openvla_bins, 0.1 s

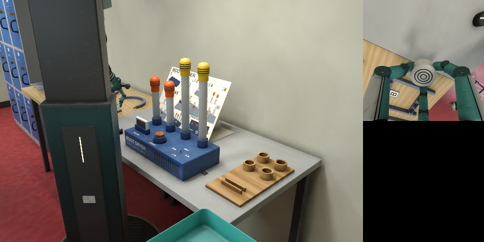R -358 -79 1716, 0 92 39, -78 25 -58, 48, tips 0 -31 151, 27 16 152, -29 17 151. Base. Camera 676, -1 -92 -39

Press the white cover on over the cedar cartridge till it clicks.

114 129 119 126 108 119 57 128 128 128 128 128 128 128 128 128 128 128 128
